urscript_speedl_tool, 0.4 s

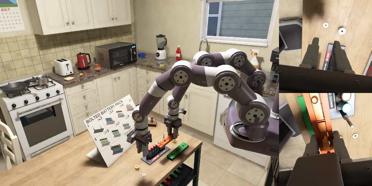R 162 719 992, 1 100 0, -69 1 72, 32. L -20 675 801, 1 100 0, -69 1 72, 29. Base. Camera 831, -2 40 92, 100 5 0

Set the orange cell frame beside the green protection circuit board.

speedl(in_tool([-0.084, -0.075, 0.127, -0.01, 0.00, -0.02]), a=5) # right
rq_move(191) # right
speedl(in_tool([0.000, 0.001, 0.000, 0.00, 0.00, 0.00]), a=5) # left
rq_move(177) # left
set_base([0.000, 0.000, 0.000])
